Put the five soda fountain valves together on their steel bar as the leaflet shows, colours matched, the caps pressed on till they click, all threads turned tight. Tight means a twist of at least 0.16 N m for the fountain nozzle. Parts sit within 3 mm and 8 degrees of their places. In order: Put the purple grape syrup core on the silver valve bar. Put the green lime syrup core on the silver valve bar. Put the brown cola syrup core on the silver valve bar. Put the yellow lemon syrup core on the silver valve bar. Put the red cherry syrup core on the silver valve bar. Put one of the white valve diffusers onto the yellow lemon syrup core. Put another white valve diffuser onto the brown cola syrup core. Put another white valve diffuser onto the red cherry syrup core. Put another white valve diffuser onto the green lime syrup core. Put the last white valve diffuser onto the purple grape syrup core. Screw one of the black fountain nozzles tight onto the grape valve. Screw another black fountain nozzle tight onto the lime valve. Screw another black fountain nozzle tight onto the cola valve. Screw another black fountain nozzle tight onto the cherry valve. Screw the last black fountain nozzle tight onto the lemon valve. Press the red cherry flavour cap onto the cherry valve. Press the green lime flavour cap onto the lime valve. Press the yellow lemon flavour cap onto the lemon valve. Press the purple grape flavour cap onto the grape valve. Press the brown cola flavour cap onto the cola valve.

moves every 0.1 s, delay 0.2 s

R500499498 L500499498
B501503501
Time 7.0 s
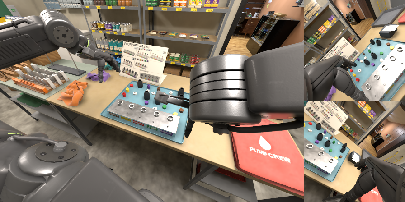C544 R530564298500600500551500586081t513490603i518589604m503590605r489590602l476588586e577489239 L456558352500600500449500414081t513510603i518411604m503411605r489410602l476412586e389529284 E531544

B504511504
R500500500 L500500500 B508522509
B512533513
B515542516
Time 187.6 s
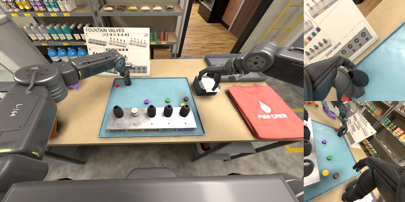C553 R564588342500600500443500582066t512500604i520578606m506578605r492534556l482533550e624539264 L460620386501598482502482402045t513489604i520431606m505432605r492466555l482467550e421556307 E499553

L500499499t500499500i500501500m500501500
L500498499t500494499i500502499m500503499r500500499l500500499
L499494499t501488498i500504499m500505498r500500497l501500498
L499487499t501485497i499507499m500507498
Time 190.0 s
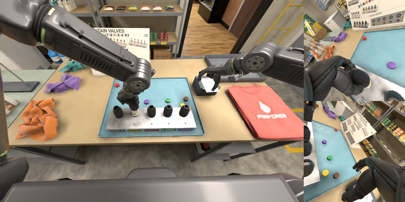C553 R564588342500600500443500582066t512500604i520578606m506578605r492534556l482533550e624539264 L479597320516599493588483456036t513485604i520435605m505437605r491464547l482465543e436504296 E499553

Lt501489498i500506499m500505499
Lt501490499
Lt501491499
L499500498500500501500i499505500m500504499
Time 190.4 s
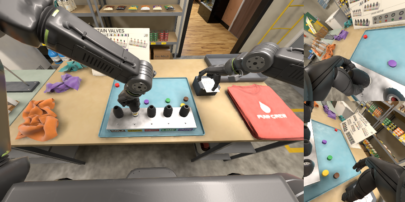C553 R564588342500600500443500582066t512500604i520578606m506578605r492534556l482533550e624539264 L479597319516598492589482457036t513485604i520435605m505437605r491464547l482465543e436504296 E499553

L499503498501500504500
L500507497502500508500
L500513498502500507500t500492498
L500518498t500492499i500504499m500503499r500500501
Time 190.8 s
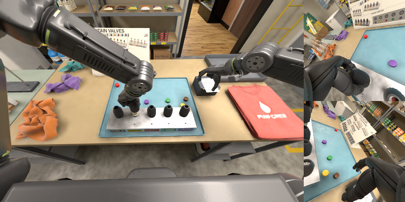C553 R564588342500600500443500582066t512500604i520578606m506578605r492534556l482533550e624539264 L479598319513599493589485457037t513485605i520435606m505437605r491464547l482465543e439504297 E499553

L499521499t500493499l500500501
L499522499t501490498i499505499m500504499
L499519499t501488498i499506499m500505499
L499514499t501487498r500500499
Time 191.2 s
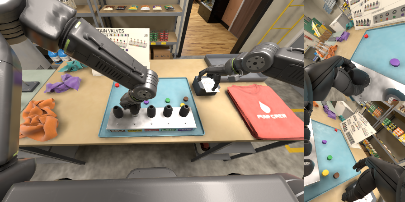C553 R564588342500600500443500582066t512500604i520578606m506578605r492534556l482533550e623539264 L479604319508599494590490457037t513486604i520435605m505437605r492464548l482465543e443508300 E499553

L499508498l500500499
L499504499500504500500t501488498i499507499
L499502499500522500500
L499501500500543500500e480500498
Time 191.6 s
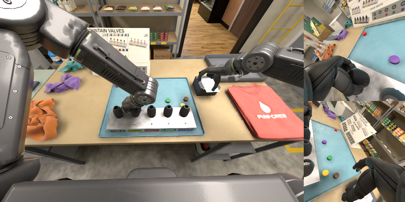C553 R564588342500600500443500582066t512500604i520578606m506578605r492534556l482533550e624539264 L479609319508600494590490457037t513484604i520434605m505436605r492464547l481465543e445511301 E499553

L499501500500558500500e461509500
L499500500500564499500
L500501500500565499500e442518496
L501500500500566499500e431530492
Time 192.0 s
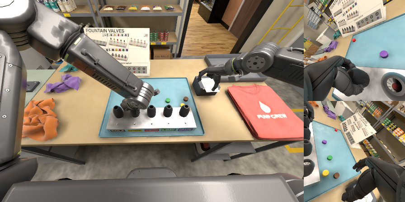C553 R564588342500600500443500582066t512500604i520578606m506578605r492534556l482533550e623539265 L479609319504599491565490424036t513484604i520434605m505436605r492464547l481465543e438511301 E499553

L501500500500565499500e423544488
L500500500501565499500e427547482
L500501499501565499500e443540480
L500501499501565499500e456532480
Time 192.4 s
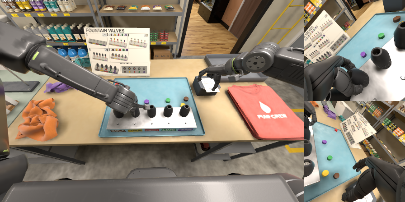C553 R565588342500600500443500582066t512500604i520578606m506578605r492534556l482533550e624539264 L479609319497599489491489401037t511484604i519434605m505436605r492464547l481465543e416519299 E499553

L501501498500563499500e474518486
L501501499500560499500
L501500499500557499500m501507498e495513500
L501500499500556498500
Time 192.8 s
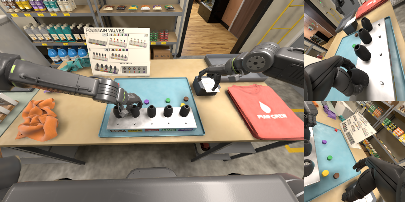C553 R564588342500600500443500582066t512500604i520578606m506578605r492534556l482533550e624539264 L479609320489599496418489444037t511484604i519434605m505436605r492464547l481465543e399530292 E499553

L501500498499558498500
L501500497499562499500
L501500497499564499500
L501500497498565499500e529516523
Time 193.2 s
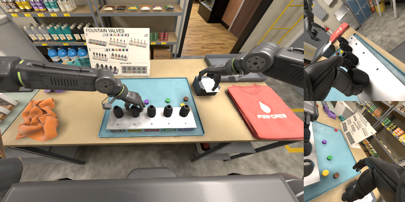C553 R564588342500600500443500582066t512500604i520578606m506578605r492534556l482533550e624539264 L480610320489599504401489510037t512485604i520435605m505436605r492464547l481465543e399539294 E499553

L500500496498566499500e537506525
L500500496499566500500e544491525
L500500496499566500500e551477523
L500500497499566500500e557464519
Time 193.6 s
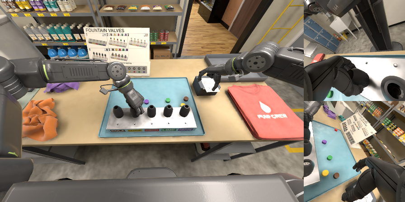C553 R564588342500600500443500582066t512500604i520578606m506578605r492534556l482533550e624539264 L480609320494599509431490571037t512485604i520435605m505437605r492464547l481465543e406543300 E499553

L499499497499565501500e560458513
L499499498500565501500t502487498i500505499m500504499e558460507
L498499498500565501500e555465502
L498500498500565501500e547468497
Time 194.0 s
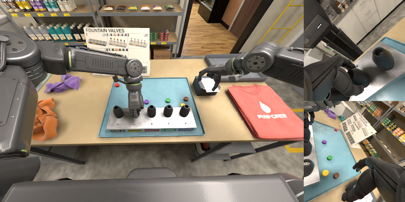C553 R564588342500600500443500582066t512500604i520578606m506578605r492534556l482533550e624539264 L480610319504599510513490599037t513486604i520436605m505438605r492464547l481465543e429529307 E499553

L498499498500555501500e535477496
L498499499500534501500t499488498
L498499499500515501500
hold
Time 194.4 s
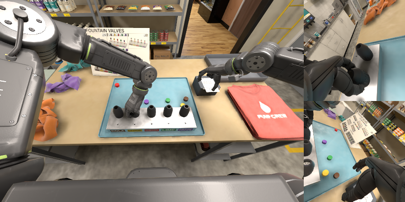C553 R564588342500600500443500582066t512500604i520578606m506578605r492534556l482533550e623539264 L480610319509599505576490565037t515485604i520435605m505437605r492464547l481465543e441521306 E499553

hold
hold
Lt500493499i499504500m500503499
Lt500499500i500501500m500501500
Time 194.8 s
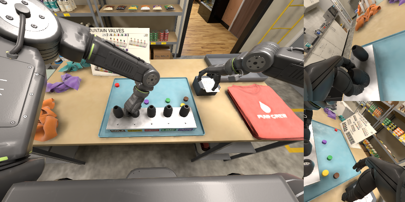C553 R564588342500600500443500582066t512500604i520578606m506578605r492534556l482533550e624539264 L480610319509600505580490559038t514486604i520434605m505437605r492464547l481465543e442520306 E499553

Lt500501500i500499500m500499500
L499500499500496500500t500501500i500498500m500498500
L499500498503477499500t500502500i500498500m500498500e493501500
L500499498505455498500t500502500i500497500m500497500
L499499498507440497500t500507500i500493500m500492500r500501502l500500501e469506498
L499499498508434497500i500495500r500501505l501502504
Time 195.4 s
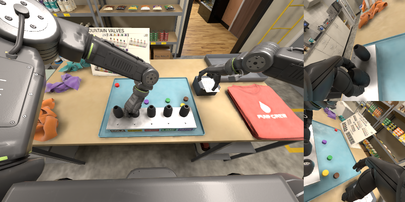C553 R564588342500600500443500582066t512500604i520578606m506578605r492534556l482533550e623539264 L480610319508599510564487576043t513488604i520432605m505434605r492464547l481465543e439520306 E499553

L499500499508433498500t499505500r500501504l501501503e456513495
L500499499508432500500t499502500l501501505e451521494
L501499499508432501500r500502503e454521492
L501499500507432502500l500501503
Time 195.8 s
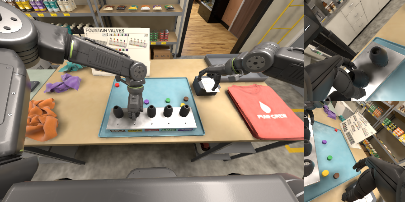C553 R564588342500600500443500582066t512500604i520578606m506578605r492534556l482533550e624539264 L480610319496597522489477597055t513495604i520427605m505427605r492466551l482467547e425524304 E499553

L501499500505433502500r500501502e474501489
L501499501502433501500r500500501l500500501e478497489
L501500501501432500500r500499501e477501489
L500500501501432499500e477504489
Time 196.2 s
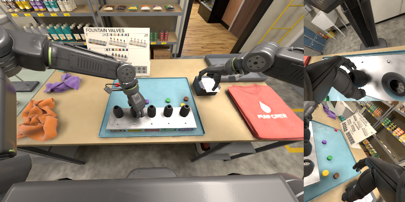C553 R564588342500600500443500582066t512500604i520578606m506578605r492534556l482533550e624539264 L480610319475595517423470556055t513495604i520427605m505427605r492467554l482468550e415526301 E499553

L500499501501433499500r500499501e481506491
L500499501501433499500e485504493
L499499501501433499500
L499499501501432499500
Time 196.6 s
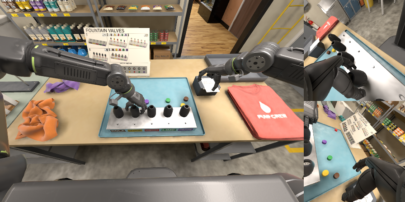C553 R564588342500600500443500582066t512500604i520578606m506578605r492534556l482533550e624539264 L480610319470595494407470481055t513495604i520427605m505427605r492466555l482467550e409527297 E499553

L498499501501432499500
L498499501501432499500e511495504
L498500501501433500500
L498500500500433500500e519498510
